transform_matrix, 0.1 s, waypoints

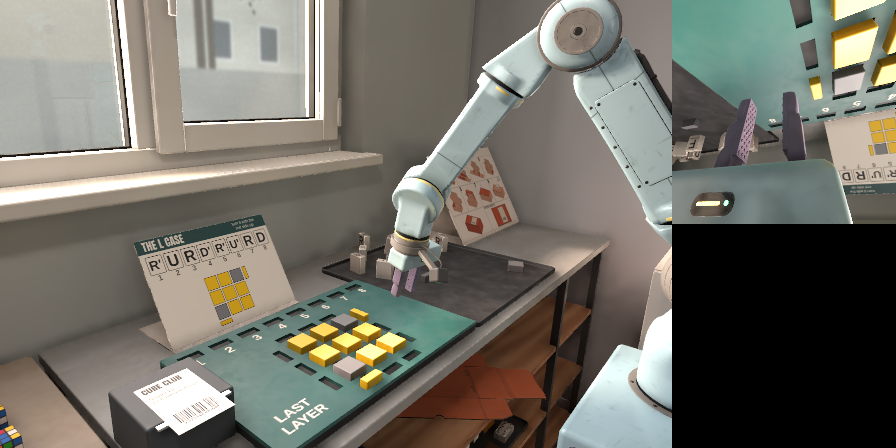R 513 125 94, 21 -2 -98, 12 99 0, 29. Camera 40 817 445, 65 -71 -26, -73 -68 1
matrix: -0.970 0.120 0.213 0.513 0.118 0.993 -0.025 0.125 -0.214 0.001 -0.977 0.094; gripper: 0.029

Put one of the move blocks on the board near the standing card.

matrix: -0.943 0.169 0.286 0.548 0.161 0.986 -0.052 0.039 -0.291 -0.003 -0.957 0.094
